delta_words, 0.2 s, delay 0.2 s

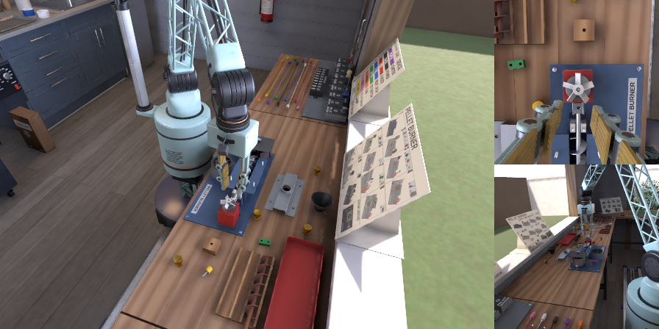R -22 669 652, 0 100 1, -90 0 44, 45. Base. Camera 823, 2 66 75, 100 -3 0

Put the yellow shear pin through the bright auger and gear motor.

R left 28 down 12 near 97 tipnear 1 cw 5 tipleft 1
